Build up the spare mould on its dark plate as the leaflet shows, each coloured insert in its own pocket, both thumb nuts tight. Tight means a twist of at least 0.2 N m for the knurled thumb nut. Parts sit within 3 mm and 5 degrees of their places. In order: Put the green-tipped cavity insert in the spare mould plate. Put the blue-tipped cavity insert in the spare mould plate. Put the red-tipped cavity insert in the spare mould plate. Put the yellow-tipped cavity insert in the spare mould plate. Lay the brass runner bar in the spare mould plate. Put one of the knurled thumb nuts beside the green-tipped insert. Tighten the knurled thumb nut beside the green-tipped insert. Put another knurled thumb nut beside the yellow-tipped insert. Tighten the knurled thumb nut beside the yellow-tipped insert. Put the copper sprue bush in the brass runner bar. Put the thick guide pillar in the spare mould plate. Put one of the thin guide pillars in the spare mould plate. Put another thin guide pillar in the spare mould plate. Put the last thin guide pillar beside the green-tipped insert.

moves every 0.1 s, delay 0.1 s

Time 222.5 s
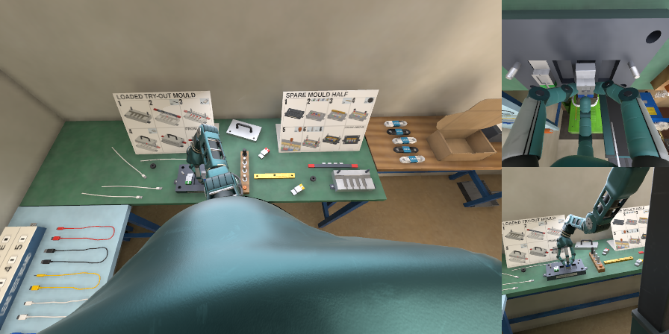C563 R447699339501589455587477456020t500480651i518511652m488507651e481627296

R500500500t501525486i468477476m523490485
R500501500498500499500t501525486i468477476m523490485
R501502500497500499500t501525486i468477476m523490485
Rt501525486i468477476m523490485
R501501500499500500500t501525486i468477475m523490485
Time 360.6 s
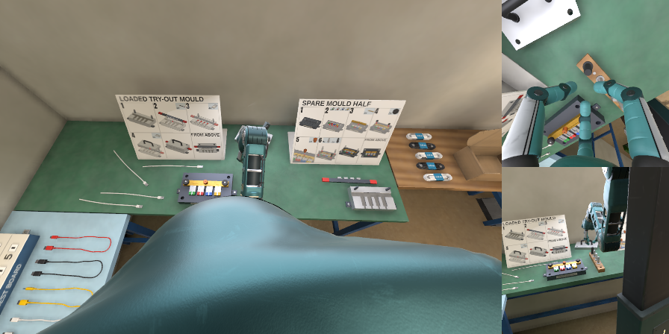C563 R503677355500600500521500402032t500476653i521512652m479512652e501641275

R505514502
R500510500500501499500
R499507500
hold
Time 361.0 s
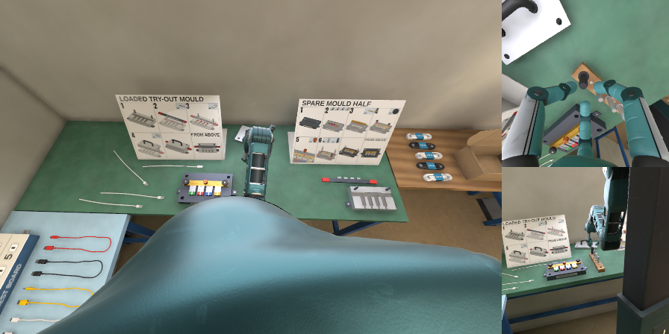C563 R504681356500600499518499402032t500476653i521512652m479512652e501641275

R500502500
hold
hold
hold
R499508501
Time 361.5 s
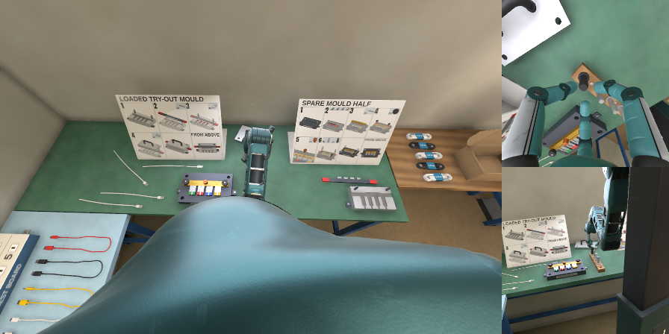C563 R504682356500600500519499402032t500476653i521512652m479512652e501641275

R499515503
R499519502
R500517501501500501500
R500514500
